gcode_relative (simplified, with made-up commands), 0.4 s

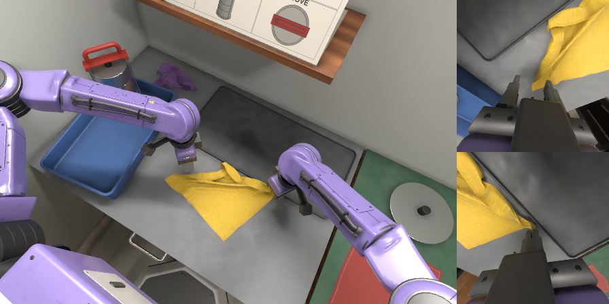R 524 -96 54, 0 0 -100, 87 -49 0, 2. L 447 179 90, -1 1 -100, -66 -75 0, 50. Base. Camera 219 -79 798, 40 22 -89, 55 -84 4

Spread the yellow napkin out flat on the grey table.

T1 G91 G1 X0.0 Y0.0 Z0.0 A0.0 B0.0 C0.0 S0.0
T2 G91 G1 X4.7 Y-3.4 Z2.7 A-0.2 B0.0 C-1.6 S49.9
